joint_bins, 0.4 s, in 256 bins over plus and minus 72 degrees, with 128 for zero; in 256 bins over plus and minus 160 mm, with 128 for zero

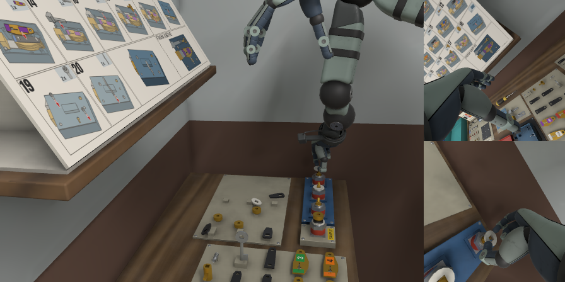R joints 119 25 1 119 46 18 68, 369 -432 857, 1 1 -100, 11 -99 -1, 13, tips 15 21 91, 14 55 92, 5 37 56, -8 35 50. L joints 164 1 45 99 42 -30 7, 487 21 1233, 0 0 -100, -100 0 0, 81, tips 13 10 103, 18 -89 104, 3 -89 105, -11 -90 102. Torso joints 775. Base. Camera 537 585 1320, 10 -93 -34, -99 -9 -6

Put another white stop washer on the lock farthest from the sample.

124 128 129 126 127 129 129 0 128 128 128 128 128 128 128 128 128 128 128 128 128 128 128 128 128 128 128 255 128 128 128 128 128 128 128 128 128 128 128 128 128 128 128 128
